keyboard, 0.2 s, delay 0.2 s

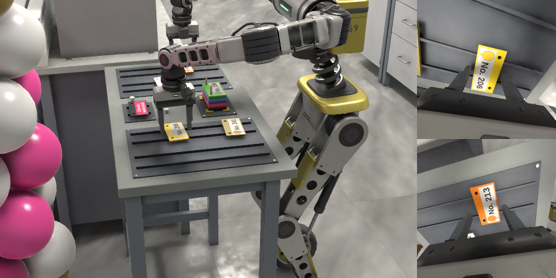R -101 711 2044, 0 100 0, 98 0 19, 67. L -104 739 1519, 0 100 0, -97 0 -24, 67. Base. Camera 765, -1 46 89, 100 1 0

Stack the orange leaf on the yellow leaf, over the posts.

-
